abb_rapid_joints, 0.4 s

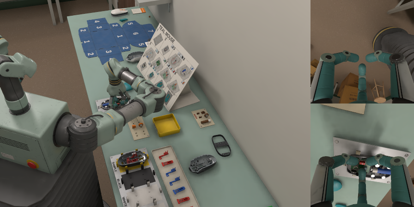R joints 76 28 -83 96 -141 114 101, 511 -123 26, 1 -3 -100, -31 95 -3, 23, tips 0 -19 132, 16 9 132, -19 11 134. L joints 113 75 -110 123 -119 107 -61, 372 382 133, 0 0 -100, 28 -96 0, 18, tips 0 17 133, 14 -9 133, -15 -9 132. Torso joints 312. Base. Camera -545 -657 1175, 68 21 -70, 31 -95 1
T_ROB_R: MoveAbsJ [76.2,28.0,-82.6,96.0,-141.1,113.8,101.4], vmax, fine, tool0;
T_ROB_R: g_MoveTo 23.0;
T_ROB_R: Set_thumb [0.0,-18.9,132.3];
T_ROB_R: Set_index [15.7,9.3,132.3];
T_ROB_R: Set_middle [-18.6,10.6,133.8];
T_ROB_L: MoveAbsJ [112.7,75.4,-109.7,123.0,-118.7,107.5,-61.5], vmax, fine, tool0;
T_ROB_L: g_MoveTo 17.9;
T_ROB_L: Set_thumb [0.0,17.1,132.5];
T_ROB_L: Set_index [14.5,-8.5,132.9];
T_ROB_L: Set_middle [-14.8,-8.5,132.4];
Set_torso [312.5];
Set_base [0.0,0.0,0.0];

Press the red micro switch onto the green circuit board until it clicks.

T_ROB_R: MoveAbsJ [76.8,27.9,-82.5,96.0,-140.7,114.3,101.0], vmax, fine, tool0;
T_ROB_R: g_MoveTo 20.5;
T_ROB_R: Set_thumb [0.0,-18.7,132.7];
T_ROB_R: Set_index [15.9,9.3,132.3];
T_ROB_R: Set_middle [-16.2,9.7,133.0];
T_ROB_L: g_MoveTo 18.4;
T_ROB_L: Set_thumb [0.0,16.9,132.7];
T_ROB_L: Set_index [15.1,-8.7,132.8];
T_ROB_L: Set_middle [-15.0,-8.6,132.6];
Set_base [0.1,0.1,0.0];
